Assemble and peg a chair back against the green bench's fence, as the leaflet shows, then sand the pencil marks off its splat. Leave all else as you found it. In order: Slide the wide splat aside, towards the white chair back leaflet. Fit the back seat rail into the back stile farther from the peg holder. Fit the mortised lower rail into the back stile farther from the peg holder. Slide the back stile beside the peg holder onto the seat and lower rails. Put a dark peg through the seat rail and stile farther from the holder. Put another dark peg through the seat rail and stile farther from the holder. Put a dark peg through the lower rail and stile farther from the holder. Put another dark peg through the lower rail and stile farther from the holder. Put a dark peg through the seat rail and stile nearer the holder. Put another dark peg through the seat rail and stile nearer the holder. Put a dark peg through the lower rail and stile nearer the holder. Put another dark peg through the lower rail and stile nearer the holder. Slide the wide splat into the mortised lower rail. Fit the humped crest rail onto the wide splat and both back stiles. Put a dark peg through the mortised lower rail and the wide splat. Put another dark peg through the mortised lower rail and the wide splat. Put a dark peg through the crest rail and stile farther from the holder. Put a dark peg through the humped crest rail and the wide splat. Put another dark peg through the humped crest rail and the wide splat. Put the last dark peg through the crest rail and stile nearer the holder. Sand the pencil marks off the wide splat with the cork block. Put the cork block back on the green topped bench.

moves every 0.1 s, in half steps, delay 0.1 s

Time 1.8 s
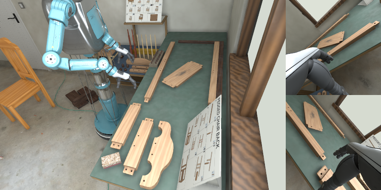C540 R445678487500600500600500490096t515488623i521606624m504606625e352610476 L438678570500600500400500510096t515512623i521394624m504394625e390632642

hold
R494506487 L514506495500508500500
R482516471 L535516490500522500500
R472526453 L554524487500536500500
R464532442 L566528483500544500500
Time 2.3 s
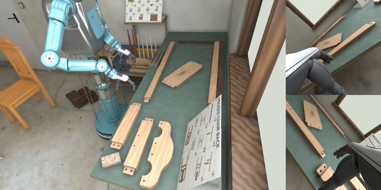C540 R442680483500600500600500491096t515488623i521606624m504606625e351608475 L443681568500600500402500520096t515512623i521394624m504394625e393632642

R465530444 L566528483500542500500
R470524453 L556524485498536501500
R481516469 L538514491497524500500
R491508487
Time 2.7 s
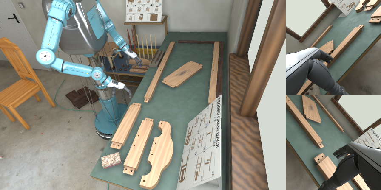C540 R436686472500600500600500491096t515488623i521606624m504606625e349603471 L456686565500600501412499547096t515512623i521394624m504394625e406629644

R498502497 L503502500
hold
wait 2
L500498500
Re498504497 Le507506503
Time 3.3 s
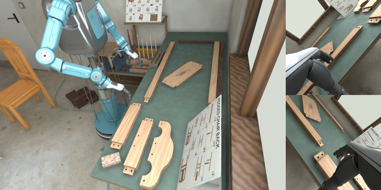C540 R435686471500600500600500490096t515488623i521606624m504606625e349602470 L457687565500600500413500549096t515512623i521394624m504394625e407628644

Re497506495 Le508512504
R500498500e495508493 L500500500e507518503
Re494508492 Le504520502
Re494508492 Le504522502
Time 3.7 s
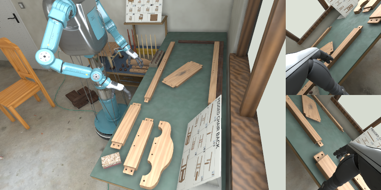C540 R435686471500600500600500490096t515488623i521606624m504606625e348603469 L457686565500600500413500548096t515512623i521394624m504394625e408631645

Re496510491 Le507526503
Re495512489 Le507530503
Re495512489 Le507534503
Re494512487 L500498500e508534501
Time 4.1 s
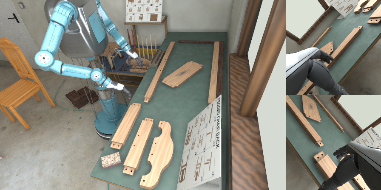C540 R435686471500600500600500490096t515488623i521606624m504606625e347605467 L457686565500600500413500548096t515512623i521394624m504394625e409636646

Re494512487 Le510536500
Re494512487 Le509538499
Re495514489 Le510540498
Re495514489 Le512540496
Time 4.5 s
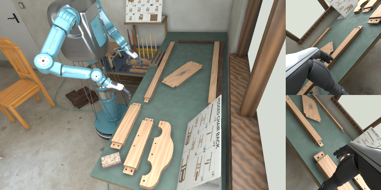C540 R435686471500600500600500491096t515488623i521606624m504606625e346608465 L457686565500600500413500548096t515512623i521394624m504394625e411644646

Re495514489 Le511540495
Re494514492 Le513540494
Re493518493 Le514540492
Re494520495 Le513540491
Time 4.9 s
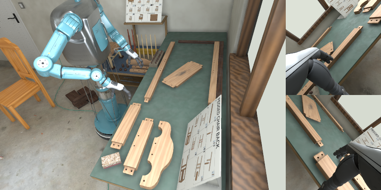C540 R435686471500600500600500491096t515488623i521606624m504606625e344611463 L457686565500600500413501548096t515512623i521394624m504394625e413653645

Re493520497 Le514540488
Re492522499 Le514538488
Re493524500 Le516538489
Re491528501 Le517538486
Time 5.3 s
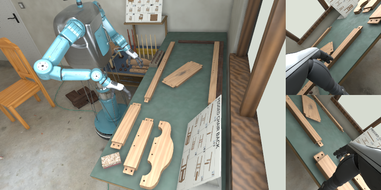C540 R435686471500600500600500491096t515488623i521606624m504606625e343616462 L457686565500600500413500549096t515512623i521394624m504394625e416661644

Re492530503 Le517538486
Re492530503 Le517536483
Re492530503 Le517536483
Re493532505 Le519536482
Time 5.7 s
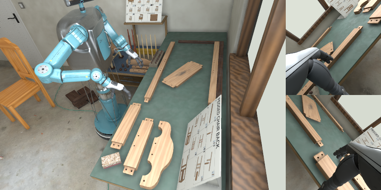C540 R435686471500600500600500491096t515488623i521606624m504606625e341622463 L457686565500600500413501548096t515512623i521394624m504394625e420669641

Re495530503 L500502500e517532483
R500502500e497524502 Le516526484
Re497520502 Le512520486
Re498516501 Le509516489
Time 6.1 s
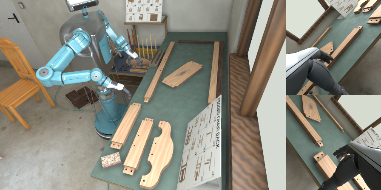C540 R435686471500600500600500490096t515488623i521606624m504606625e340628463 L457686565500600500413500548096t515512623i521394624m504394625e423676638

Re498514501 Le508514490
L500502500
hold
R500502500e500506500 Le502504496
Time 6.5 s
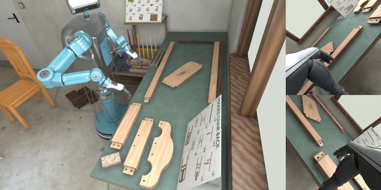C540 R435686471500600500600500490096t515488623i521606624m504606625e339631464 L457686565500600500413500548096t515512623i521394624m504394625e425679636

hold
hold
hold
hold
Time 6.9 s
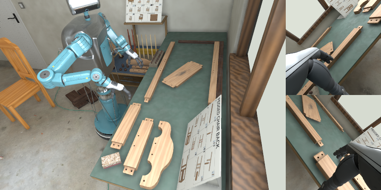C540 R435686471500600500600500491096t515488623i521606624m504606625e339632464 L457686565500600500413500548096t515512623i521394624m504394625e425680635

hold
B503500498
B513501492
B526502484
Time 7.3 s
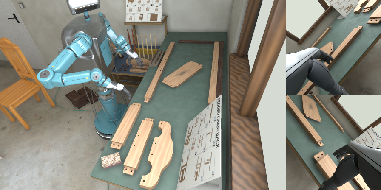C540 R435686471500600500600500490096t515488623i521606624m504606625e340632464 L457686564500600500413500549096t515512623i521394624m504394625e426680635

B538502477
B549503470
B556503465
B560503463
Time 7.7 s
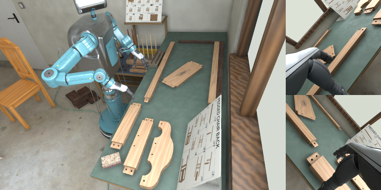C540 R443686466500600500599500484096t515488623i521606624m504606625e347632466 L471686558500600500416500554096t515512623i521394624m504394625e444680631

B561503463
B558503464
B552502468
B544502473
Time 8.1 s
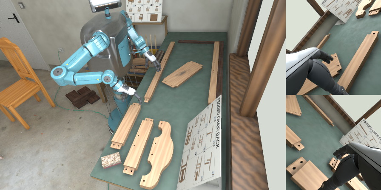C540 R455687457500600500596500473096t515488623i521606624m504606625e360632467 L494687545500600500423500564096t515512623i521394624m504394625e475680620

B533502479
B520501487
hold
hold
